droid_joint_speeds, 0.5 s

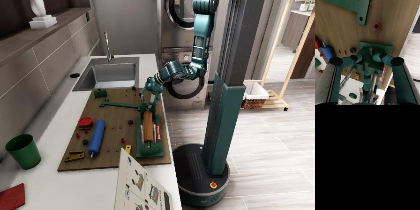R joints -49 -5 121 -47 -85 -106, 384 196 102, 32 15 -93, -85 48 -22, 32, tips 0 -25 151, 21 12 151, -20 12 154. Torso joints 835. Base. Camera 364 1038 672, -3 -83 -56, -100 5 -2

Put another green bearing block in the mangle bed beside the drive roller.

[0.00, 0.01, -0.02, 0.00, 0.01, 0.01, 0.77, 0.000, -0.015, 0.003, 0.014, 0.008, 0.007, -0.039, 0.021, 0.019, 0.000, 0.000, 0.000, 0.000]
